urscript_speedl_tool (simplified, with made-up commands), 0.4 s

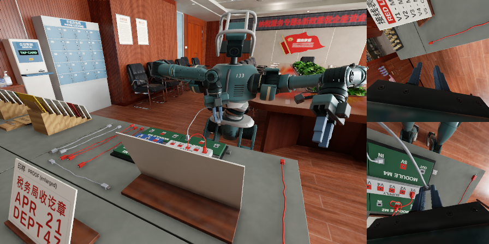R 168 317 802, 16 99 -2, 99 -16 5, 15. L 389 244 439, -38 77 -51, 78 57 26, 30. Base. Camera 512, 0 38 92, 100 1 0

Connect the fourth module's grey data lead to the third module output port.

right: speedl(in_tool([0.103, -0.171, -0.056, -0.15, 0.58, 0.48]), a=5)
right: rq_move(255)
left: speedl(in_tool([0.000, 0.000, 0.000, 0.00, 0.00, 0.00]), a=5)
left: rq_move(186)
set_base([0.000, 0.000, 0.000])
